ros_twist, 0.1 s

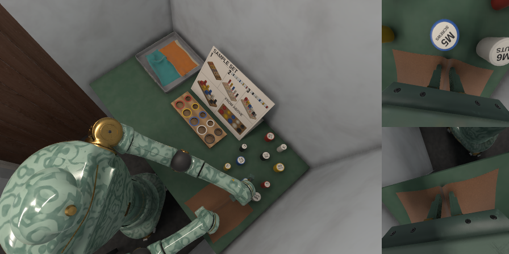R 492 45 13, -1 -1 -100, -79 62 0, 19. L 611 197 13, 1 0 -100, 79 -62 0, 19. Base. Camera 423 87 1164, -10 32 -94, 97 26 -1

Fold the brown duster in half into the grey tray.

right_twist: {linear: {x: -0.004, y: 0.000, z: 0.000}, angular: {x: 0.00, y: -0.03, z: 0.02}}
right_gripper: {position: 0.018}
left_twist: {linear: {x: 0.000, y: 0.000, z: 0.000}, angular: {x: 0.04, y: 0.03, z: 0.00}}
left_gripper: {position: 0.019}
cmd_vel: {linear: {x: 0.000, y: 0.000}, angular: {z: 0.00}}
